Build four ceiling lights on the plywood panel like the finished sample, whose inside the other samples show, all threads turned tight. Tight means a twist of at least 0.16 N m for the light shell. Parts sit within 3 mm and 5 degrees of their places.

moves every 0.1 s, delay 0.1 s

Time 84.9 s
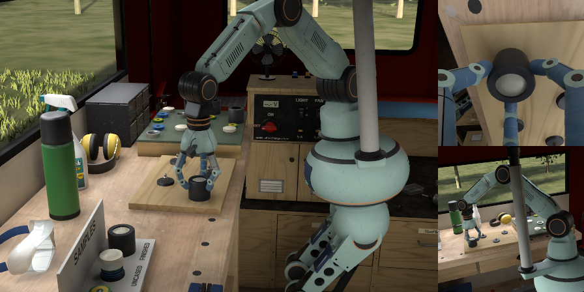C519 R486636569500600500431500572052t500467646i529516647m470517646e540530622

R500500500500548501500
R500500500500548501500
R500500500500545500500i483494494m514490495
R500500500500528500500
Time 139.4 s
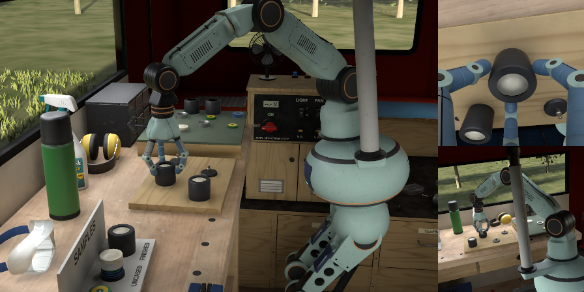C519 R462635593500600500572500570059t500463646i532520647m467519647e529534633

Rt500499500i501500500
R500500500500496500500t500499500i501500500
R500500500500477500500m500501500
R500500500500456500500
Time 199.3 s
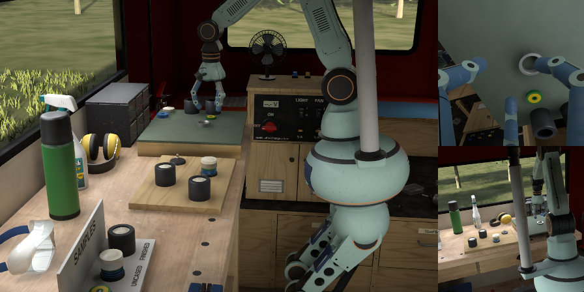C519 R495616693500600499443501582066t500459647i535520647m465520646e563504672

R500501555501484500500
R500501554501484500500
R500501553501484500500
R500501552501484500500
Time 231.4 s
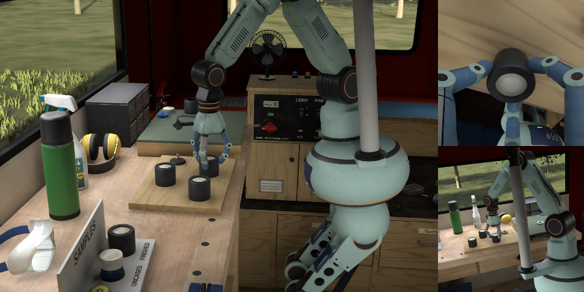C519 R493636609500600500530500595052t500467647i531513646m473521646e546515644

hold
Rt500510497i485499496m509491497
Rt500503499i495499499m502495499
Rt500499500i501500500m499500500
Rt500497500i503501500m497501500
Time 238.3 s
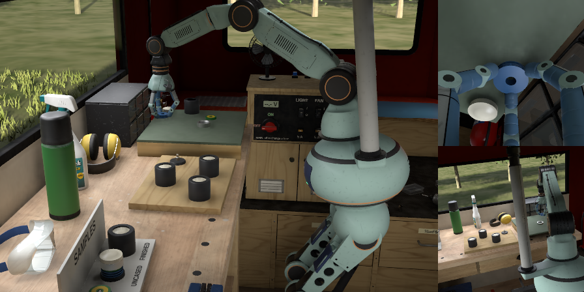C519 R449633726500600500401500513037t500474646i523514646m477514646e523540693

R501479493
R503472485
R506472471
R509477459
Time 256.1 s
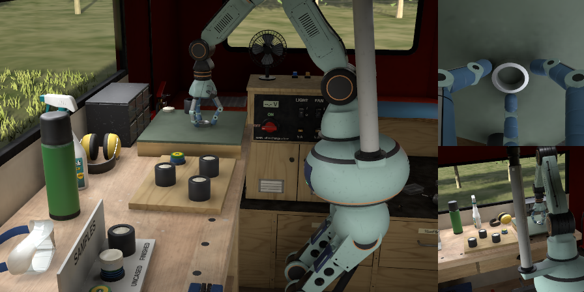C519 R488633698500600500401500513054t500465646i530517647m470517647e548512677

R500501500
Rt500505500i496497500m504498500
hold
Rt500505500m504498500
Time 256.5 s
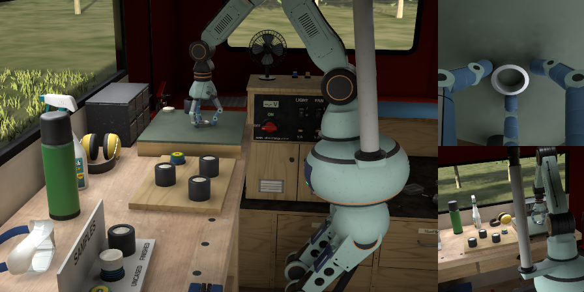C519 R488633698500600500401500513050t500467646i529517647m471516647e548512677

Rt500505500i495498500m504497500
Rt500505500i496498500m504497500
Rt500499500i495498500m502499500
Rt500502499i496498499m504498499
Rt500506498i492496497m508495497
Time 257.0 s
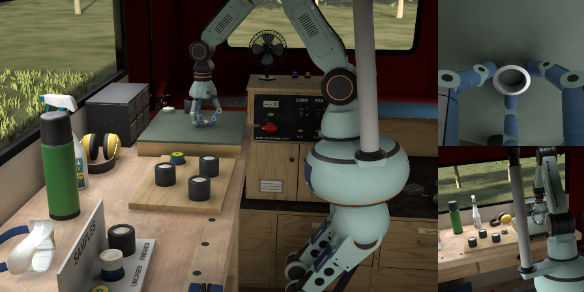C519 R488633698500600500401500513043t500471647i526515647m474515647e548512677

Rt500510497i489494495m512493495
hold
R500500500i490494496
R500495500
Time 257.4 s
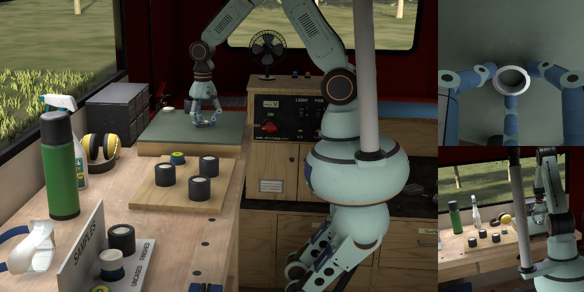C519 R488633698500600500401500513041t500472646i525514646m475514646e548512677

R499488499
R499479495
R497472488
R493471474
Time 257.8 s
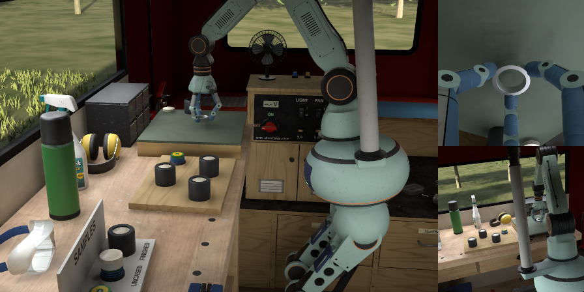C519 R487627696500600500401500513041t500472646i525514646m475514646e551510676

R489475461
R487482454
R486489451
R485494449
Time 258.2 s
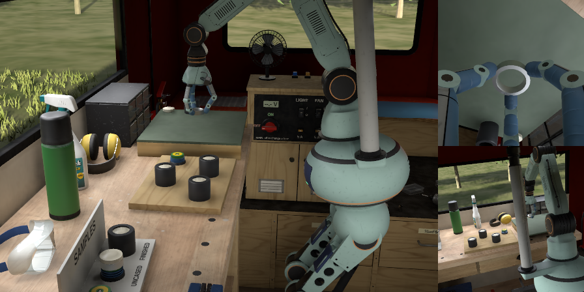C519 R482617679500600501401500513040t500472646i525514646m475514646e555507670

R486498449
R485501450
R485504450
R486508449
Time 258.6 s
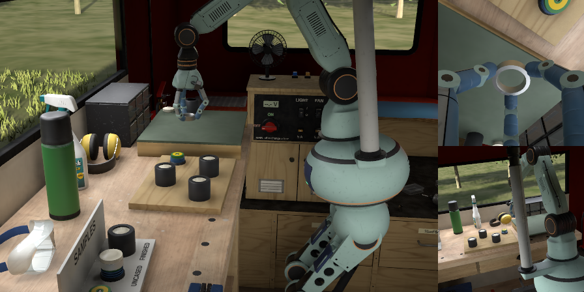C519 R475616657501600501401501513040t500472646i525514646m475514646e550509664

R487512451
R488519457
R490526465
R493526478
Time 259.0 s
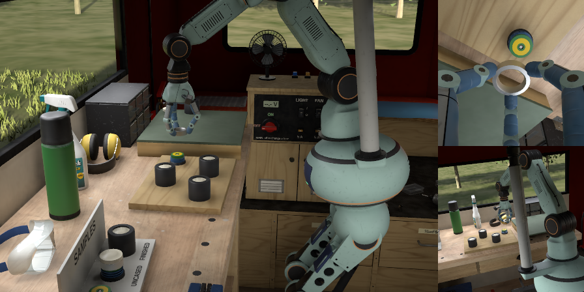C519 R470622639501600501401501513040t500472646i525514646m475514646e542515656

R497522490
R499516497
R500510500
hold
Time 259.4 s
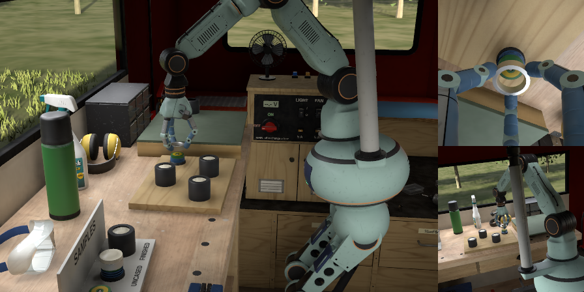C519 R468632632501600500401501513040t500472646i525514646m475514646e537520653

hold
hold
R500503500
R500506500
R501507501
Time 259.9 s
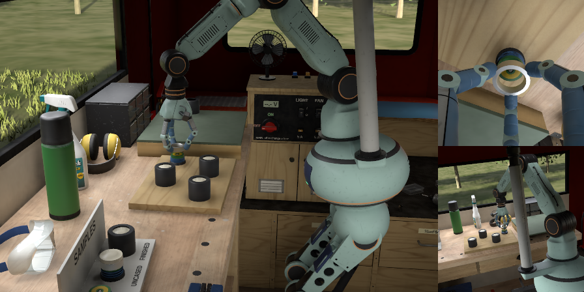C519 R468633633500600500401500513040t500472646i525514646m475514646e536520652

R501507501
R500506500
R500505500
R500504500
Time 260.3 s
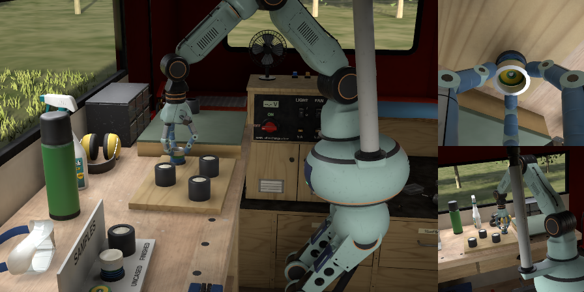C519 R469636633500600500401501513040t500472646i525514646m475514646e535521652

R500503500
R500502500
hold
Rt500509497m510493496
hold
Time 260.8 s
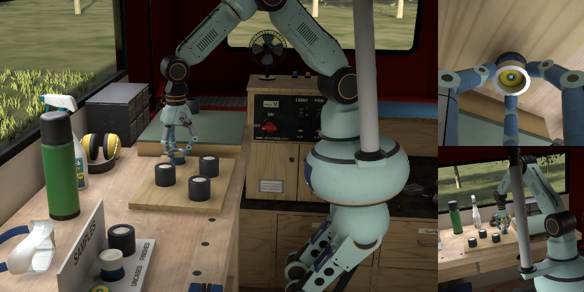C519 R469637633500600500401500513042t500472646i525514646m475514646e535522652

Rt500507497i493495497m507494497
Rt500502499i497498499m503498499
Rt500499500i501501500m499501500
Rt500497500i503502500m497502500
Rt500495500i504503500m496503500
Rt500494500i505503500m495503500
Ri503502500m497502500
hold
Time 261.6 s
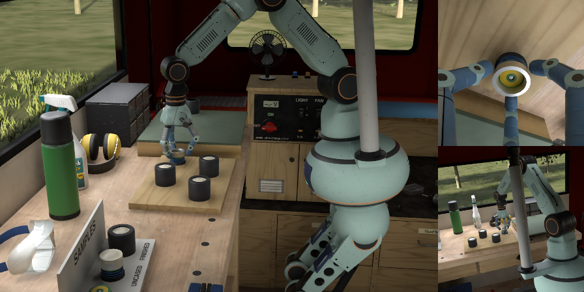C519 R469637633500600500401500513053t500466646i530517646m470517646e535522652

R500499500
R500495500
R500489500m501499500
R499479503t500504499i495497499m505497499
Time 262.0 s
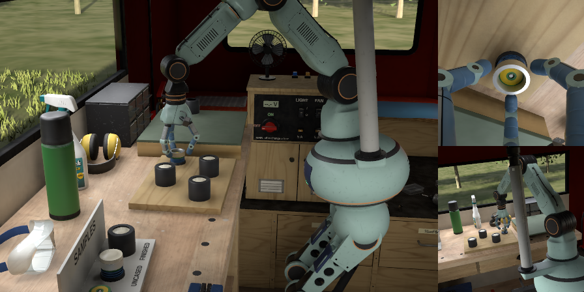C519 R469636633500600500401500513055t500465646i530518646m470518646e535521652

R499472508500499500500t500499500i500500501m500499500
R497471522500497500500t500503500i496498499m504498499
R495472536500495500500t500499501i502501501m498501501
R493478545500494500500i501501500
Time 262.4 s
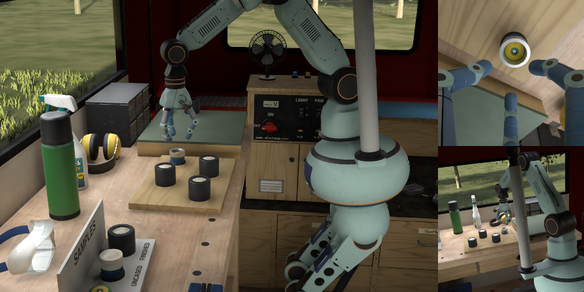C519 R467624639500600500401500510049t500467646i528516646m473516646e539517655

R492485549500494500500
R492490551501494499500
R493493551501493499500
R492495551500493500500
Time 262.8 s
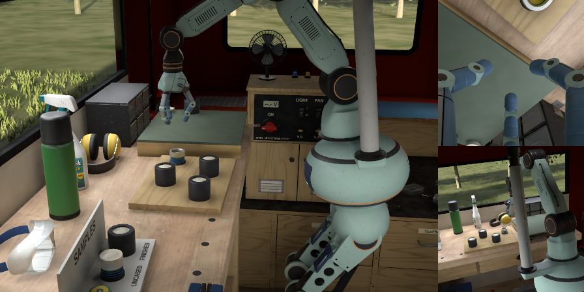C519 R464618661500600500400500500053t500466647i530517646m471517647e541515663

R492497552500493500500
R492499552501493500500
R492499551501493500500
R493500551501493500500
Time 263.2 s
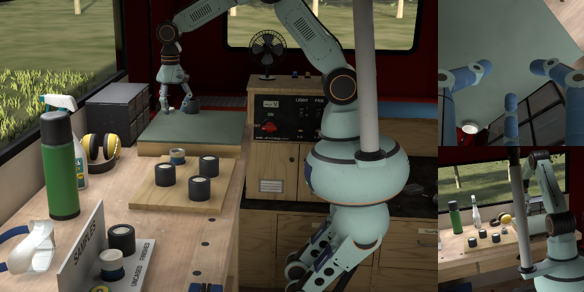C519 R461616684500600499401500489053t500466647i530517646m471517647e539517672

R493501552501493500500
R492502552501494500500
R492502551501494500500
R493503552500493500500
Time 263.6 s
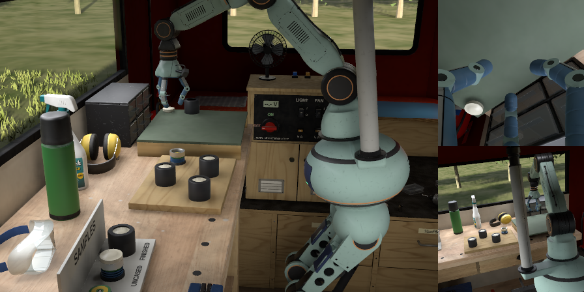C519 R458617706501600500402500479053t500466647i530517646m471517647e535522681

R493504552500493500500
R492506551501493501500
R492508550501494501500
R493510545501494500500
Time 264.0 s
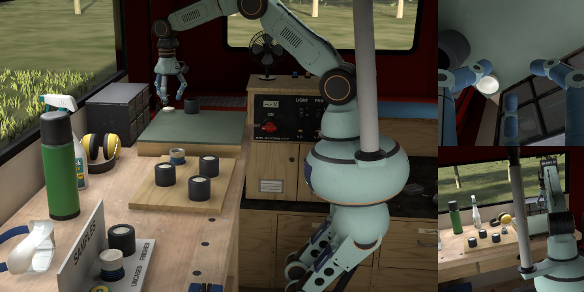C519 R455619729500600499405500469053t500466647i530517646m471517647e530530691

R494514538501495500500
R496516525500497500500
R498516514500498500500
R499512505
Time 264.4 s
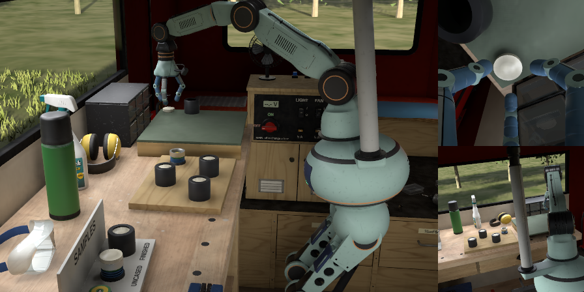C519 R453625743501600499407500463053t500466647i530517646m471517647e526542701

R500508501
R500504500
hold
hold
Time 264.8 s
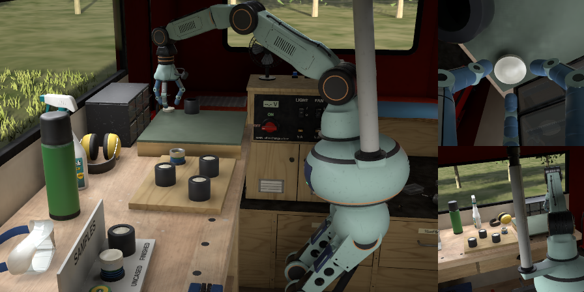C519 R453628744501600500407500462053t500466647i530517646m471517647e525544702

hold
R500502499
R501505500
R501509500
R500511500
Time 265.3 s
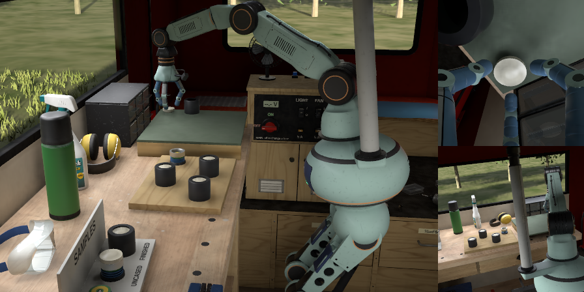C519 R453629744500600500407500463053t500466647i530517646m471517647e525544702

R500509500
R500505500
R500502500
R500501500
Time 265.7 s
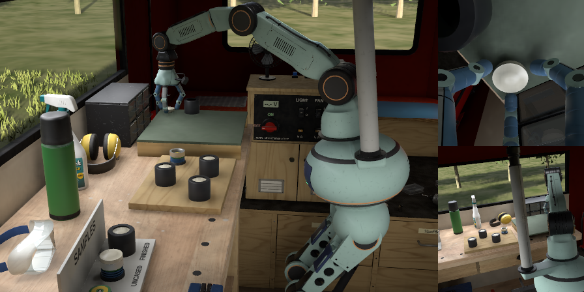C519 R453633744500600500407500463053t500466647i530517646m471517647e524545702

Rt500505500i496497500m505497500
hold
Rt500505500m505497500
Rt500505500i496498500m505497500
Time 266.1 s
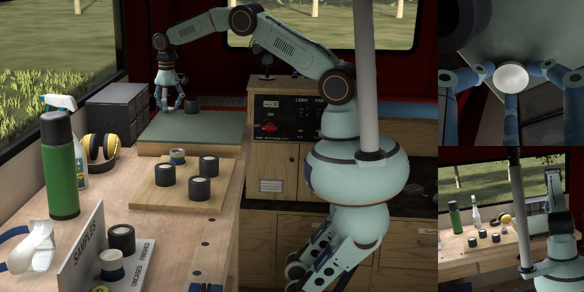C519 R453633744500600500407500463044t500470647i527515646m474515647e524545702

Rt500505500i496498500m503499500
Rt500502499i498499499m503498498
Rt500505498i494497498m507496497
Rt500508497i490494496m511493495
Rt500506498i492495497m509495497
